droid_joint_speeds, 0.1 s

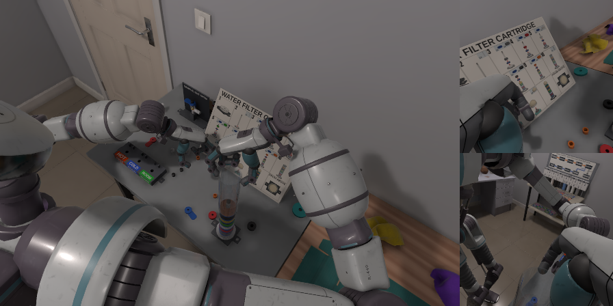R joints 46 75 -8 128 128 -94 -32, 375 -303 393, -31 1 -95, 0 100 1, 37, tips 22 18 144, 23 97 145, 9 55 79. L joints 70 30 -66 119 54 -66 39, 532 -137 173, -24 -23 -94, -71 71 0, 38, tips 23 -18 143, 23 -98 144, 9 -55 93. Torso joints 501. Base. Camera -24 -402 1063, 57 15 -81, 31 -95 4

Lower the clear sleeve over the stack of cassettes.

[-0.14, 0.15, -0.07, 0.03, -0.03, 0.18, -0.18, 0.82, 0.000, 0.000, 0.000, 0.000, 0.000, 0.000, 0.000, 0.000, 0.000, 0.01, 0.00, 0.00, 0.01, 0.00, -0.01, 0.01, 0.68, 0.000, 0.000, 0.000, 0.000, 0.000, 0.000, 0.000, 0.000, 0.000, -0.003, 0.000, 0.000, 0.00]
